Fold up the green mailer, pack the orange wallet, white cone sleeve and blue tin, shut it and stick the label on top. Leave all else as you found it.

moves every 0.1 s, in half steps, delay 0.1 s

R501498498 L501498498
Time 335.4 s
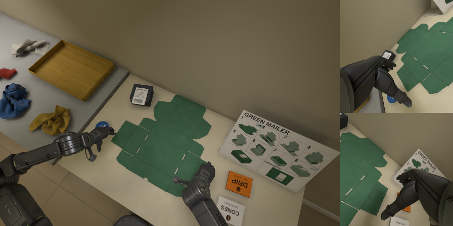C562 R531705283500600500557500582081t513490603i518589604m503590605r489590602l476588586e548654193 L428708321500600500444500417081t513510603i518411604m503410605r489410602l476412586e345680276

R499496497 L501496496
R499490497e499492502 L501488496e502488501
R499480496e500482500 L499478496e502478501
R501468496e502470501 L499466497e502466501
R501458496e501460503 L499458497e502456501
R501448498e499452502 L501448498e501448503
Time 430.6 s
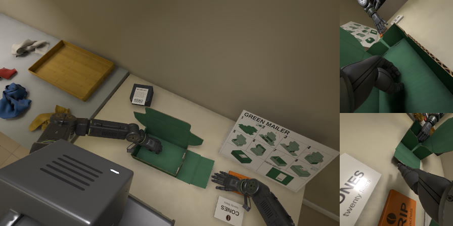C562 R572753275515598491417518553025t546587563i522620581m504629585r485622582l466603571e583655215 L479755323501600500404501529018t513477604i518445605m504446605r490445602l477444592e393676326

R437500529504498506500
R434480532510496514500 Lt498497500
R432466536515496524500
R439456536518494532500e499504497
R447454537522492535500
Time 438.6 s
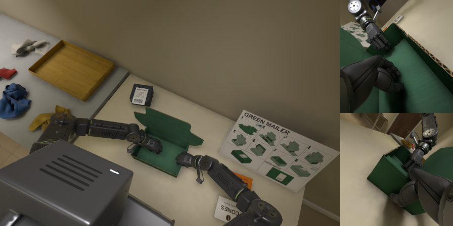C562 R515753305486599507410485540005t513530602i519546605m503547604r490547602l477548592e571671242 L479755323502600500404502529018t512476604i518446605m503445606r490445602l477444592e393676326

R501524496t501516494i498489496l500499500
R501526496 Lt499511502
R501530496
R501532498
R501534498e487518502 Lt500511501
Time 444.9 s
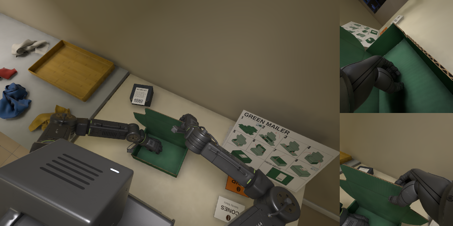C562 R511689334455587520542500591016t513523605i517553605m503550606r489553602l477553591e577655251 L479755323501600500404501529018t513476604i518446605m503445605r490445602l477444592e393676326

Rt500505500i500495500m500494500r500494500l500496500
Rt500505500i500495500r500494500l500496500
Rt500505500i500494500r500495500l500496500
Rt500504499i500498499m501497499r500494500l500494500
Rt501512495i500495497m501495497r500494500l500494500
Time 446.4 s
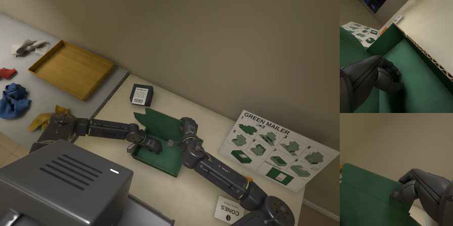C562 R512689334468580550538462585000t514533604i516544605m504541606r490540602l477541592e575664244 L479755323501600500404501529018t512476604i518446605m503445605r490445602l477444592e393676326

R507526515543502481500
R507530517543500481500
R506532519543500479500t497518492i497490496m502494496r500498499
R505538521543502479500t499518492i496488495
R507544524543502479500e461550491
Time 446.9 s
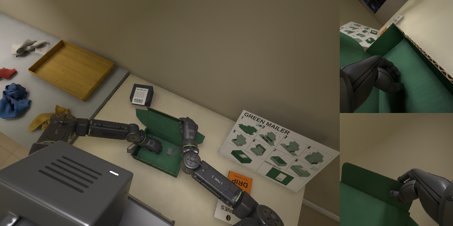C562 R514691338478564574530433567000t516534603i520546605m501541606r490540602l477541592e571673238 L479755323501600500404501529018t512476604i518446605m503445605r490445602l477444592e393676326

R507548522543502481500e460544499
R507552522541502480500e461538510 Lt499506501
R507556522540502482500e459534520
R509558522540500482500 Lt499506501
R508562524542500483500
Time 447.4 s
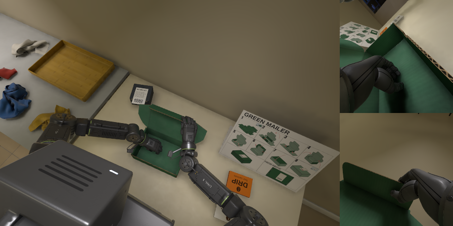C562 R516698344487539591519411541000t515536603i517546606m501544606r488543603l475543593e563681239 L479755323501600500404501529018t512476604i518446605m503445605r490445602l477444592e393676326

R510564525540500482500
R508558524535500485500
R507548517527500488500t501518492i500489496r502494497l502496499 Lm500501500
R499520502510500497500
R491490488490500505500
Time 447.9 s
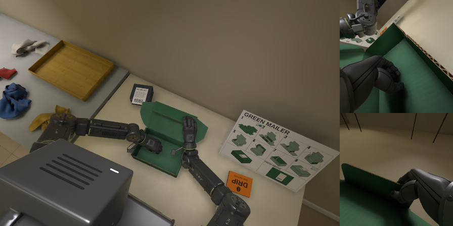C562 R519708350490513599506401514000t515535603i517545605m501544606r489543603l475543593e553686249 L479755323501600500404501529018t513476604i518446605m503445605r490445602l477444592e393676326

R487466476474500514500
R485454469466500518500
R482452466462500518500 Lm500499500
R482454466462500518500
R482458466462500518500t502520491i498491496m503492496r501495498l502496498
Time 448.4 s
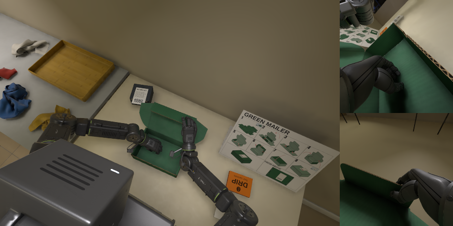C562 R517703346489528595513405529000t515534604i519544605m501543606r489543603l476542593e559684241 L479755323501600500404501529018t513476604i518446605m503446605r490445602l477444592e393676326

R483462469464498519500 L496508499
R486468474469498517500 L499500497t499505502
R488476479474498514500 L501492498
R490484486484500509500 L505484498499498497500
L505478498
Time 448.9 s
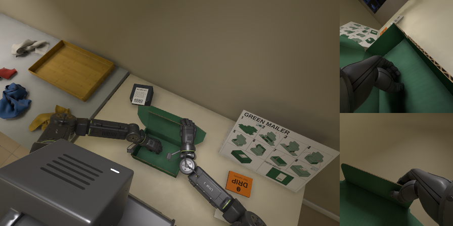C562 R514695339484550585523418552000t515534604i517544605m504543606r489542603l476542592e565681234 L479755323501600500404501529021t512479606i518446605m503445605r490445602l477444592e393676326

Rt502520490l501499500 L506480496t501497499
R499500497 Lt501496499
L501496498t501496499
hold
hold
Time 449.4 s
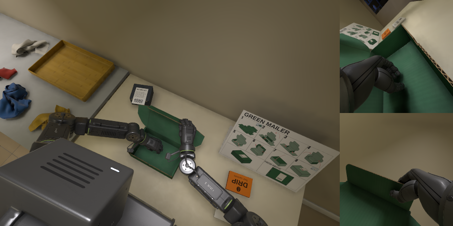C562 R513695338483552583525420555000t516535603i517545606m504543606r490541602l477541592e565681233 L480752323502600499404502528019t512477605i518446605m503445605r490445602l477444592e392675326

hold
hold
L499500497
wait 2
R499500497t501510496i500494498m500496498r500499499 L495472496500502500500t500505500i500494501m500495500r500495500l499494500
Rt500499500i500499500m500499500r500499500l500499500 L491442497500506500500t500510500i500489501m500489500r500491500l500489500
R499500496i500501500m500501500r500501500l500501500 L484410498502508501500t500515499i500485500m500486500r500488500l500484500
Rt500499500i500501500m500502500r500502500 L476396502500510500500t500517500i500483500m500484500r500485500l500486499
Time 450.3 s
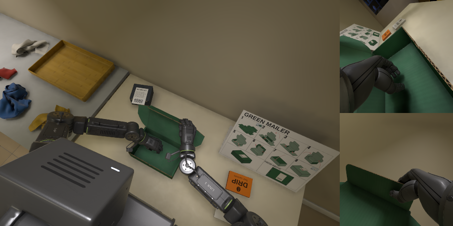C562 R513695338483552584525420555000t516534603i517546606m504543606r489542602l477541592e565681233 L480748322502600499404502529028t513481605i518440606m503440605r490440602l477438592e390673327

Rt500499500i500502500m500502500r500503500l500503500 L450408514t500518500i500482500m500483500r500485500l500487497
R499496496t500498500i500503500m500503500r500503500l500503500 L424434529497500501500t500518499i500483499m500482500r500481500l500488495
R504484478t498490500i500508499m500511499r500512500l500513500e514486490 L403466542500494500500t500514498i500488498m500486499r500484499l500490495
R507472456t497485501i500513499m500512499r500516500l500517500 L392488549500490500500r500489499l499492496
R511462438t497482501i500516500m500514499r500518500l500521500 L386500553500488500500l500497499
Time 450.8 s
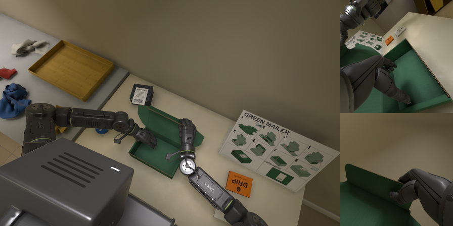C562 R514694337483552583525420555007t516530604i517550606m504549606r489547603l477546592e566680232 L468731327502600499405502532081t512507604i518414605m503414606r490414603l477416588e377660328

R516462429498500499500t498489500i500511500m500512499r500511500l499514500 L385504555498488499500m500499500l500499500
R533478429492500499500r500507499l500508499 L386506553500488500500l500499500
R554500432484502498500t499498500 L385506555500486500500
R574528435475502500500e545432433 L385506555500486500500
R588548437466504499500 L385506555500486500500
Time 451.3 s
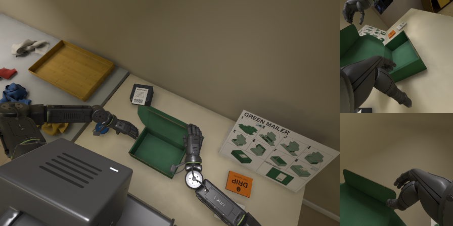C562 R519689323483556581525423559040t513513604i517566605m504565605r489566602l477567592e573673220 L443731339503600499403503523081t512511603i518411604m503411605r490410602l477412586e363647321

R597558441463504498500 L385504555500488500500
R601560442461504497500 L386504553500488500500
R601562442461504497500 L387504551500488500500
R601562440461504497500 L391504551500488500500
R600564440461504497500 L406504543502490501500
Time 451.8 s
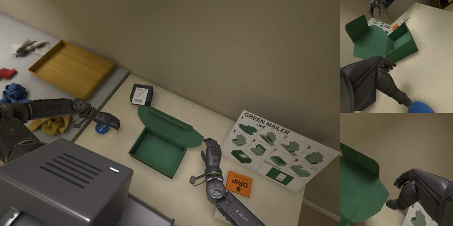C562 R538700311486574566526439575041t513513604i517566605m504566605r489566602l477568592e581656206 L420732350504600499401504514081t512511603i518411604m503411605r490410602l476412585e357639317

R599562441461504497500 L429502534502492501500
R599564441460504499500 L457502521
R601562442460504499500
R601564442461504497500
R599562441461504497500
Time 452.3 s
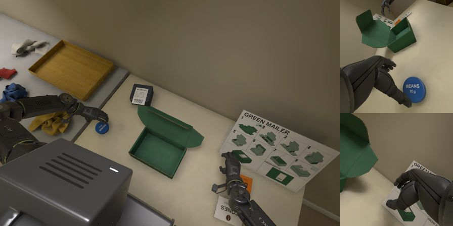C562 R562716297489592538527466590041t513513604i517566605m504566605r489566602l477568592e583645199 L403733358504600500400504508081t512511603i518411604m503411605r490410602l476412585e357638316

R599564441461504497500
R596560445463504498500
R582552453469502498500e511482523
R564540463475502498500
R538524475484502498500
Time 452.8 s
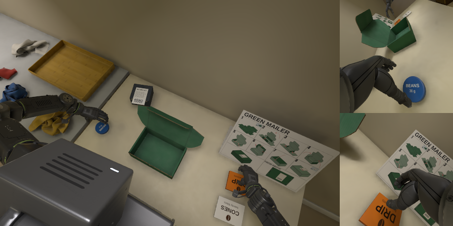C562 R583730284491599512529491595041t513513604i517566605m504566605r489566602l477568592e584641200 L403733358504600500400504508081t512511603i518411604m503411605r490410602l476412585e357638316

hold
hold
hold
hold
hold
hold
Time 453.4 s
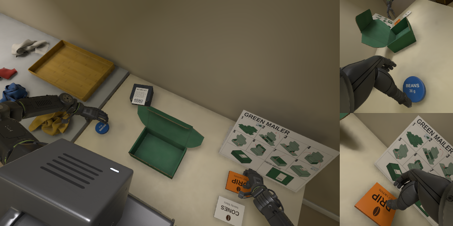C562 R588733281492600505530498596041t513513604i517566605m504566605r489566602l477568592e585639202 L403733358504600500400504508081t512511603i518411604m503411605r490410602l476412585e356638316

R501500498 L499498497500498500500
hold
hold
R499500497
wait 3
Rt500499500i500503500
Rt500489501i500514499m499508501r500503501l500501500
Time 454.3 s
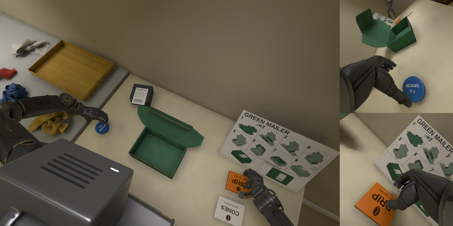C562 R588734281492600505530498596041t513513604i517566605m504566605r489566602l477568592e585639202 L403733358504600500400504507081t512511603i518411604m503411605r490410602l476412585e356638316

Rt499474497i500525495m499520498r500514500l499508499
Rt500463488i500533489m500535491r500527496l498520493
Rt500469485i500529487m500532489r500534489l498528486
Rt500481487i500520489r500530486l498526483
Rt500492493m500512493l499517486
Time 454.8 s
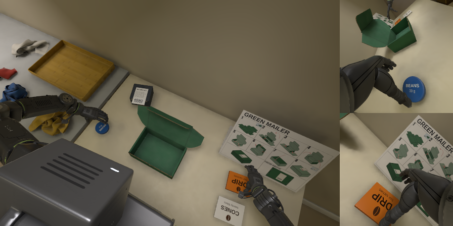C562 R588734281492600505530498596081t512474594i517604594m503602597r489598596l475593582e585639202 L403733358504600500400504507081t512511603i518411604m503411605r490410602l476412585e356638316

Rl499508491
Rm500504497l500504495
Li500498500
Lt500505498i500492497m500496499r500499499
Lt498513493i500486492m500489494r500493496l499497498
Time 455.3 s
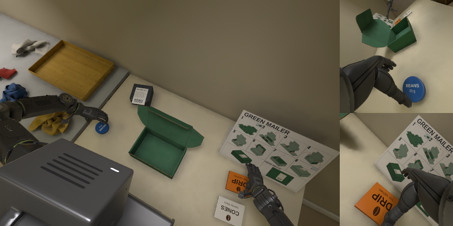C562 R588734281492600505530498596081t512469589i517610590m503611591r489611588l474605570e585639202 L403733358504600500400504507081t512511603i518410604m503410605r490410602l476412585e356638316

Lt500517489i500481487m500483489r500487492l499490493
Lt499514489i499488490m500484488r500486491l499488490
Lt501508493i500491492r500487490l499488488
Lt501504496i500496495m500495496
Li500498497r500495496l499495494
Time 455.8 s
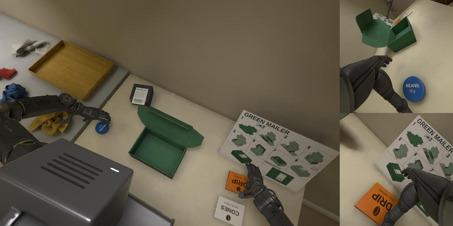C562 R588734281492600505530498596081t512469589i517610590m503611591r489611588l474606569e585639202 L403733358504600500400504507081t512530591i518391592m503391592r490393590l475398574e356638316

hold
Lt500501499
Re495510490
Re492520487
Re490522481
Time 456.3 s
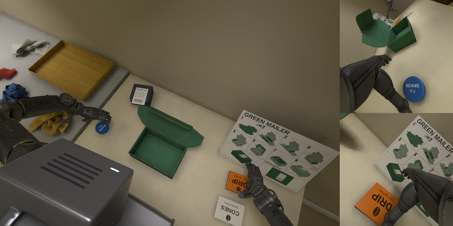C562 R588733281492600505530498596081t512469589i517610590m503611591r489611588l474606569e585640202 L403733358504600500400504507081t513531589i518390590m503390591r489389588l474395569e356638316

Re490522481
Re490522481
Re489524483
Re487526483
Re485528482
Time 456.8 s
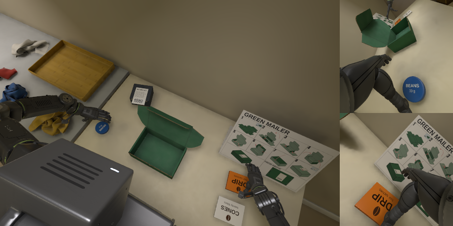C562 R588734281492600505529498596081t512469589i517610590m503611591r489611588l474606569e582645198 L403733358504600500400504507081t513531589i518390590m503390591r489389588l474395569e356638316

Re483532481
Re481534481
Re478540479
Re472548477
Re464556475
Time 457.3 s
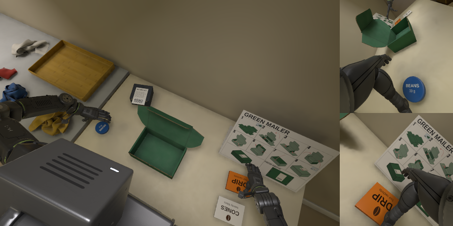C562 R588734281492600505529498596081t512469589i517610590m503611591r489611588l474606569e579651194 L403733358504600500400504507081t513531589i518390590m503390591r489389588l474395569e356638316

Re455568476
Re446576479
Re454564486
hold
hold
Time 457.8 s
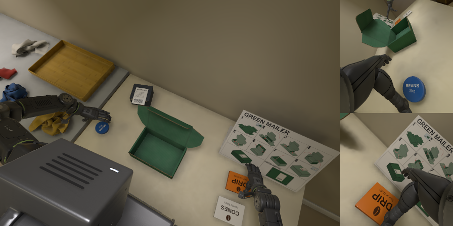C562 R588734281492600505529498596081t512469589i517610590m503611591r489611588l474606569e570665189 L403733358504600500400504507081t513531589i518390590m503390591r489389588l474395569e356638316

hold
hold
R498522495t500503503i500494504m500496503r500497503l501497504
R494546494501498498500t500504504i500493505m500495504r500496504l501496505
R493570491m500495504r500495504l501496505
R494580494t500503502i500497502m500496503r500496503l501497503
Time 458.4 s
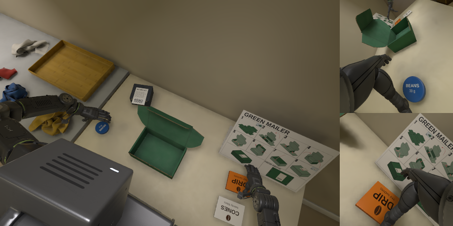C562 R588737281492600505529498596081t512471592i517606593m503608593r489608590l475603572e567668189 L403733358504600500400504507081t513531589i518390590m503390591r489389588l474395569e356638316

R498576495
R499564497t500502501
R499552497t500501500i500499501
R499542497t500507504i500495503m500496501
R499526497t500501501i500501500m500499500
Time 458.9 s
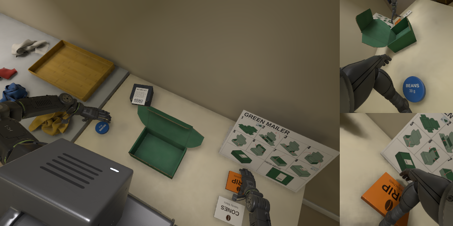C562 R587752280492600505529498596081t512475594i517603595m503604596r489604593l476600575e564676193 L403733358504600500400504507081t513531589i518390590m503390591r489389588l474395569e356638316

Rt500505503i500498501m500498501
Rt500497499i500503499m500502500
hold
Rt500497498
Rt494499499m500496504r499496504
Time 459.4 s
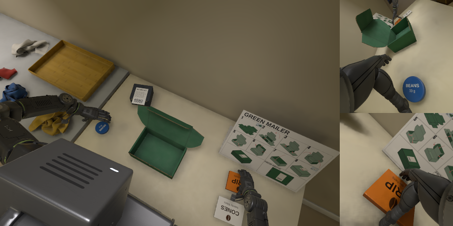C562 R587756280493600505529497596081t513477596i517603596m503603597r489604593l476600575e563677194 L403733358504600500400504507081t513531589i518390590m503390591r489389588l474395569e356638316

R501500498t488507503m500491504r500489505
Rt491515507m500488504r499488505
Rt493516506m500488503r500488504
Rt496515504m500489503r500488503
Rt495513502m500489502r501488503
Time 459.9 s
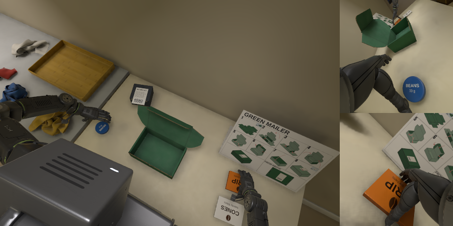C562 R587756280493600505529497596081t502486600i517604596m503593601r488592599l476600575e563677194 L403733358504600500400504507081t513531589i518390590m503390591r489389588l474395569e356638316

Rt493511500m500488501r501488502
Rt492510500r501488502
Rt492511500
Rt496512502m500492501
Rt499512503m500493501r500490502
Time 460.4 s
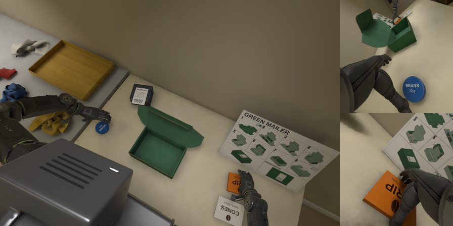C562 R587756280493600505529497596081t494485597i517604596m503588602r489588600l476600575e563677194 L403733358504600500400504507081t513531589i518390590m503390591r489389588l474395569e356638316

hold
hold
R499476497
R499450497
R501416498
R496394499
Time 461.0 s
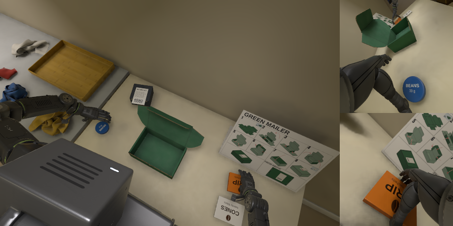C562 R587752280493600505529497596081t494486597i517604596m503588603r488588600l476600575e563676193 L403733358504600500400504507081t513531589i518390590m503390591r489389588l474395569e356638316

R475388500502492501500
R446398502502482501500
R414430504502468501500
R389460503501460503500
R374480502501454503500
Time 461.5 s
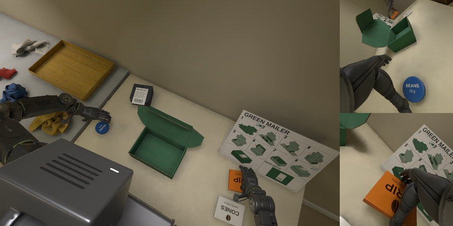C562 R580731280493600505520497598081t494486597i517604596m503588603r488588601l476600575e569664186 L403733358504600500400504507081t513531589i518390590m503390591r489389588l474395569e356638316

R368486502501452503500
R366488502501452503500
R366488502501452503500
R368488507501454503500e485538518
R369490511501454503500
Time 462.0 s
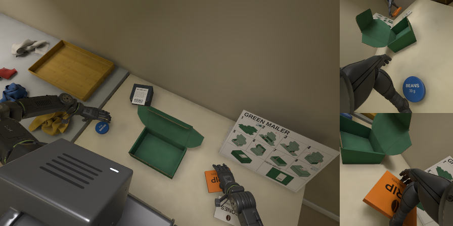C562 R552728281491600502486496599081t494486597i517604596m503588603r488588601l476600575e569664186 L403733358504600500400504507081t513531589i518390590m503390591r489389588l474395569e356638316

R374492521501452503500
R379496532503452503500
R385500544503452503500
R388504558503452503500
R393506570502452501500
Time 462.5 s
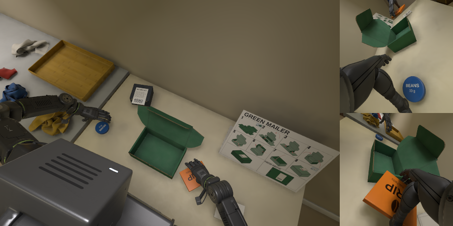C562 R525727286490599500453495588081t494486597i517604596m503588603r488588601l476600575e564677196 L403733358504600500400504507081t513531589i518390590m503390591r489389588l474395569e356638316

R396508580502452501500
R399508583502452501500
R400508586503452503500
R402510586504454501500
R405510583504454501500
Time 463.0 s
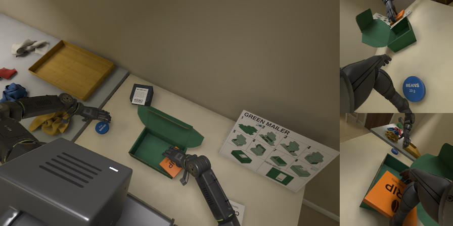C562 R502729303490599497425494566081t494486597i517604596m503588603r488588601l476600575e555690223 L403733358504600500400504507081t513531589i518390590m503390591r489389588l474395569e356638316

R417508573504460501500
R433504557502468501500
R458502534502482501500
hold
hold
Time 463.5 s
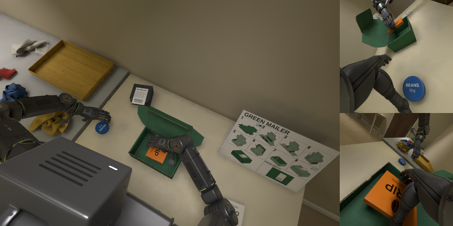C562 R485731318490599495410494543081t494486597i517604596m503588603r488588601l476600575e545692246 L403733358504600500400504507081t513531589i518390590m503390591r489389588l474395569e356637316

R501498496502500501500
hold
R501504498
R501526496
R501554492
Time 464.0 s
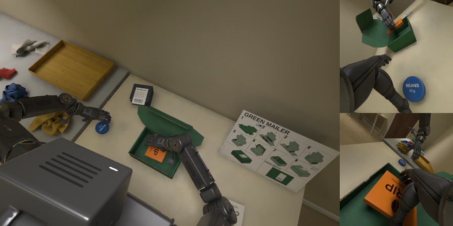C562 R485732318490599495409493542081t494486597i517604596m503588603r488588601l476600575e544692246 L403733358504600500400504507081t513531589i518390590m503390591r489389588l474395569e356638316

R501578492
R502588494
R501580496
R501566498
R501550498
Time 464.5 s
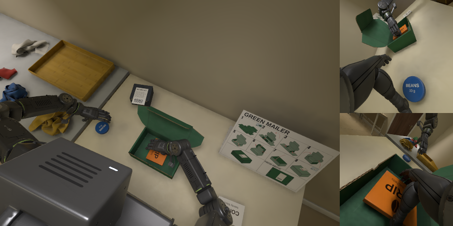C562 R485747317490599495409493542081t494486597i517604596m503588603r488588601l476600575e540694245 L403733358504600500400504507081t513531589i518390590m503390591r489389588l474395569e356638316

R499538496
R499522496
hold
hold
hold
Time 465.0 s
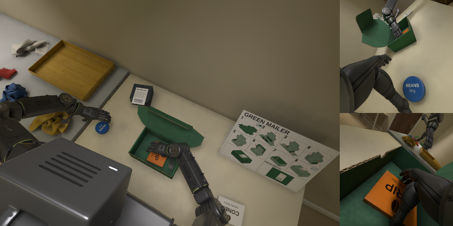C562 R485755317490599495409493542081t494486597i517604596m503588603r488588601l476600575e538695245 L403733358504600500400504507081t513531589i518390590m503390591r489389588l474395569e356638316

hold
hold
R503498499
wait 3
Rt499509502m500495500r500493501
R501496498t500503501m500498500r500498501
Rt500499500m500501500r500501500
R501492498t500498499i500502499m500501500r500501500l500501499
